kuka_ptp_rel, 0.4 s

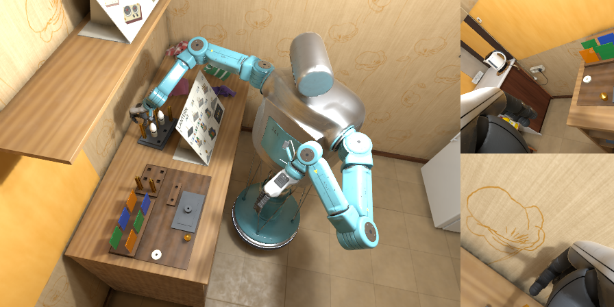R joints 101 72 -120 88 50 -60 92, 494 -569 175, 2 -3 -100, 54 -84 3, 15, tips 16 26 125, 17 67 125, 7 44 67. L joints 83 44 -51 140 69 -115 80, 375 171 388, 0 0 -100, -100 0 0, 96, tips 15 12 123, 21 -106 124, 4 -106 125. Torso joints 378. Base. Camera 807 391 1271, -41 -41 -82, -77 63 7

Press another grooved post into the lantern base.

R: PTP_REL {A1 0.52, A2 -10.51, A3 0.38, A4 2.31, A5 1.98, A6 -6.82, A7 7.62}
R: GRIP(16.5)
R: SET_index({index_x -1.0, index_y 0.6, index_z 0.0})
R: SET_middle({middle_x -1.0, middle_y 0.1, middle_z 3.2})
L: PTP_REL {A1 0.05, A2 -0.05, A3 0.01, A4 0.02, A5 0.05, A6 -0.06, A7 0.06}
